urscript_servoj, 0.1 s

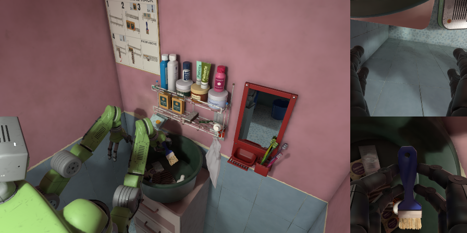R joints -12 19 73 39 30 -123 91, 685 -122 1249, 53 -10 -84, 61 -64 46, 21, tips 18 -19 146, 18 18 145, -18 15 146, -18 -15 146. L joints -10 28 83 5 117 153 121, 595 109 1202, 1 -2 -100, -100 8 -1, 126, tips 18 74 147, 18 -74 147, -18 -74 147, -18 74 147. Torso joints 825. Base. Camera -88 -542 2055, 75 34 -57, 41 -91 -1
servoj([-0.2113, 0.3276, 1.2676, 0.6789, 0.5302, -2.1451, 1.5921]) # right
rq_move(213) # right
set_thumb([0.018, -0.019, 0.146]) # right
set_index([0.018, 0.018, 0.145]) # right
set_middle([-0.018, 0.015, 0.146]) # right
set_ring([-0.018, -0.015, 0.146]) # right
servoj([-0.1662, 0.4910, 1.4453, 0.0808, 2.0383, 2.6627, 2.1151]) # left
rq_move(0) # left
set_thumb([0.018, 0.074, 0.147]) # left
set_index([0.018, -0.074, 0.147]) # left
set_middle([-0.018, -0.074, 0.147]) # left
set_ring([-0.018, 0.074, 0.147]) # left
set_torso([0.825])
set_base([0.000, 0.000, 0.0000])

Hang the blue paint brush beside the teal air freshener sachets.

servoj([-0.2311, 0.2821, 1.3444, 0.7136, 0.4763, -2.1252, 1.9631]) # right
rq_move(242) # right
set_thumb([0.018, -0.004, 0.140]) # right
set_index([0.018, -0.003, 0.137]) # right
set_middle([-0.018, -0.007, 0.135]) # right
set_ring([-0.018, 0.009, 0.135]) # right
servoj([-0.1661, 0.4861, 1.4425, 0.0879, 2.0412, 2.6589, 2.1181]) # left
set_torso([0.826])
